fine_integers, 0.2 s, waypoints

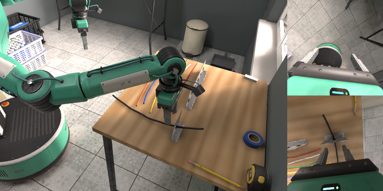R 707 -651 813, 11 -10 -99, -71 -70 -1, 49. L 496 -67 820, 0 0 -100, 0 -100 0, 110. Camera 436 -1062 1341, 28 68 -68, 94 -33 5
70741,-65084,81314,28472,-11889,2125,4947,49589,-6712,82004,-31390,-8,50,11000

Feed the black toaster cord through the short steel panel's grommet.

71559,-65909,84226,27788,-11598,4182,4947,49611,-6681,81995,-31401,-10,31,11000
